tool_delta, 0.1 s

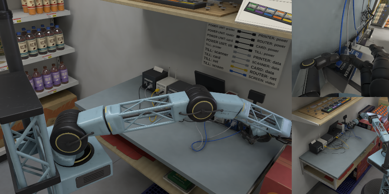R 518 802 1096, -45 51 73, -40 -85 34, 0, tips 0 -14 158, 30 95 176, 0 7 161, -30 95 176. Base. Camera 851, 1 49 87, 100 -2 0

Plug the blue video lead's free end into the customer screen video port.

R500503501509500499508t500490499i500519490m500512498r500519489 B500500500
